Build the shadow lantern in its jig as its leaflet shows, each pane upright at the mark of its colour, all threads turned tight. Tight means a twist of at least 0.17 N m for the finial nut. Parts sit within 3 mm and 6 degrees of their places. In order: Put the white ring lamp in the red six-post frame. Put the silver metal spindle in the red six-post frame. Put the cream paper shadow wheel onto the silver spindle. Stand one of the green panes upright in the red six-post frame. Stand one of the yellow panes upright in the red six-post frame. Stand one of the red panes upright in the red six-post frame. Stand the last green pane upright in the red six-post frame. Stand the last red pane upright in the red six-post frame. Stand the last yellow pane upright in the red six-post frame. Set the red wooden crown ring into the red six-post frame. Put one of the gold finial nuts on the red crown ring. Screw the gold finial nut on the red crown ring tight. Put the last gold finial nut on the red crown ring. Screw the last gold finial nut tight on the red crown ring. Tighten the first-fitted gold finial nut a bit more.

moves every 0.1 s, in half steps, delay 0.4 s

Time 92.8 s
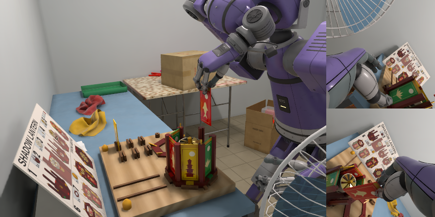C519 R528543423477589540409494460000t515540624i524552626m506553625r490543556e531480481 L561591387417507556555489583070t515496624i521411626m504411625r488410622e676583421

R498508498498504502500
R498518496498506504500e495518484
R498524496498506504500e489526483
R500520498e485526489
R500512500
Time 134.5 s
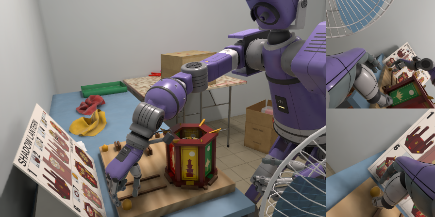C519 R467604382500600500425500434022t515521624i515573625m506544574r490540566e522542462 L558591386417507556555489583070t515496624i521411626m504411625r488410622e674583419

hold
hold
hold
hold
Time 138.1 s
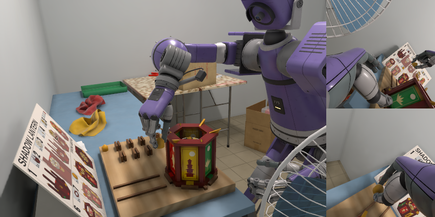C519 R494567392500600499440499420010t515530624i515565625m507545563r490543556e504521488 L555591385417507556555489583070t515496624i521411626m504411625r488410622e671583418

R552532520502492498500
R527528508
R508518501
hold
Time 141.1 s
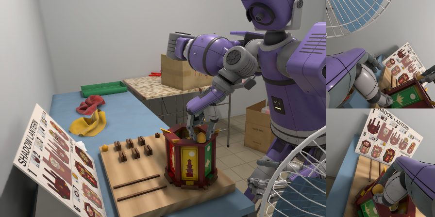C519 R520571402500600500400500504010t514530624i516565625m507545563r490544556e513515469 L555591385417507556555489583070t515496624i521411626m504411625r488410622e671584418

R500502500i501492498m500500501r500500501
Rt500499500i501501500m500500501
Rt500495500i501505500m500500501r500500501
Rt496496500i504504500m500500502
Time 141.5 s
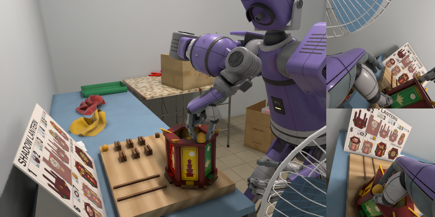C519 R520571402500600500402500519011t515529624i515565625m507545563r490543556e515515466 L555591385417507556555489583070t515496624i521411626m504411625r488410622e671584418

Rt489500500i509500500m500500502r500499502
Rt485505500i513495500m500500502
Rt487507500i512493500m500500502r500500502
Rt495508500i506493500
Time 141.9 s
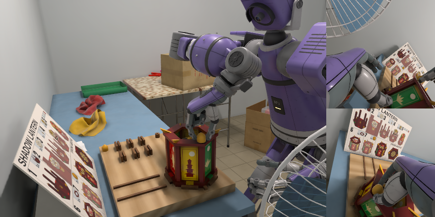C519 R520571402500600500402500518014t515527624i516566625m507545565r490543557e515515466 L555591385417507556555489583070t515496624i521411626m504411625r488410622e671584418

Rt503509500i499491499m500500501
Rt508511499i494490497m500500501
Rt509506500i494492498r500500501
Ri495494498m500500501
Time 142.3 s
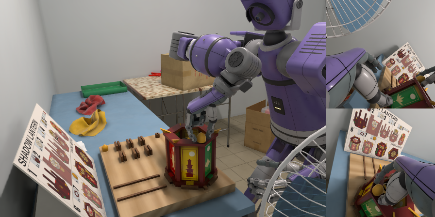C519 R520571402500600500402500518010t500529625i530564625m507545567r490542559e515515466 L555591385417507556555489583070t515496624i521411626m504411625r488410622e671584418

Rt508504500i495494498
Rt509504499i495495498
Rt510505498i494495497
Rt511505498i493494497
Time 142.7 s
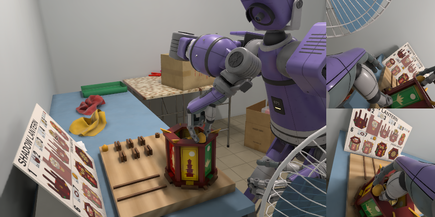C519 R520571402500600500402500518000t502536625i529558625m507545569r490543561e515515466 L555591385417507556555489583070t515496624i521411626m504411625r488410622e671584418

Rt511507498i493493497
Rt511508497i495492497m500500501
Rt509509497i497492497
Rt505499500i498501500
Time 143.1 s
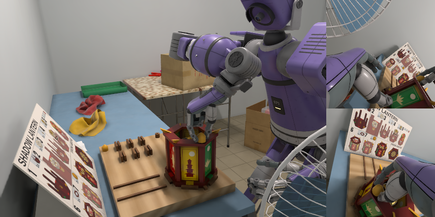C519 R520571402500600500402500518005t505533625i525561625m507545569r490543561e515515466 L555591385417507556555489583070t515496624i521411626m504411625r488410622e671584418

Rt503497500i498503500
Rt503495500i499505500
Rt500496500i501504500
Rt492499500i507502500
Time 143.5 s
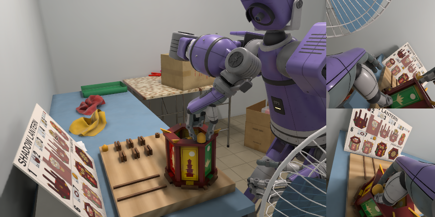C519 R520572403500600500402500518010t513530625i516564625m507545570r490543561e515515466 L555591385417507556555489583070t515496624i521411626m504411625r488410622e671584418

Rt486504500i513497500
Rt484508500i514493500
Rt490509500i509492500
Rt499509499i501492499
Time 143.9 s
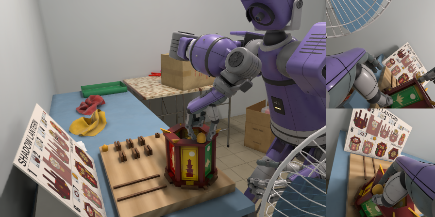C519 R520571402500600500402500518017t515524625i516569625m507545570r490543561e515515466 L555591385417507556555489583070t515496624i521411626m504411625r488410622e671584418

Rt506510499i495490498
Rt509510499i494490498
Rt508504500i495493498
R500500500t508504500
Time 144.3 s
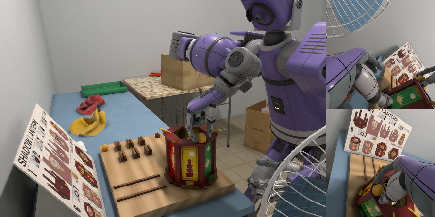C519 R520571402500600500402500518008t498531625i531563625m507545570r490543561e515515466 L555591385417507556555489583070t515496624i521411626m504411625r488410622e671584418

Rt509504499i495494497
Rt510504499i494494497
Rt511504498i493494497
Rt512505498i494494497
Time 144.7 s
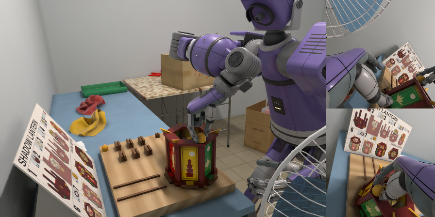C519 R520571402500600500402500518001t502536625i528559626m507545570r490543561e515515466 L555591385417507556555489583070t515496624i521411626m504411625r488410622e671584418

Rt512507498i494493497
Rt511509498
hold
Rt503498499i498502500
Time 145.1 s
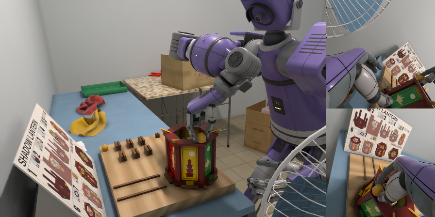C519 R520571402500600500402500518007t506532624i522562625m507545570r490543561e515515466 L555591385417507556555489583070t515496624i521411626m504411625r488410622e671584418

Rt503495499i499505500
Rt502495500i499505500
Rt496497500i504503500
Rt488501500i511499500
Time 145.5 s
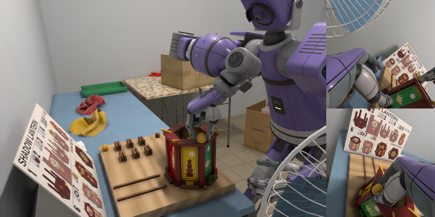C519 R520572402500600500402500518010t514530625i516564625m507545570r490543561e515515466 L555591385417507556555489583070t515496624i521411626m504411625r488410622e671584418

Rt484506500i515494500
Rt486508500i512493500
Rt495509500i504492500
Rt504510500i497491499
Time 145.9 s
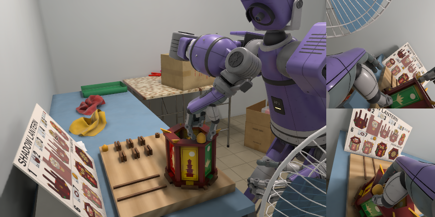C519 R520571402500600500402500518017t515525624i516569625m507545570r490543561e515515466 L555591385417507556555489583070t515496624i521411626m504411625r488410622e671584418

Rt509511499i494489497
Rt509506500i495493498
hold
Rt508504500i495494498
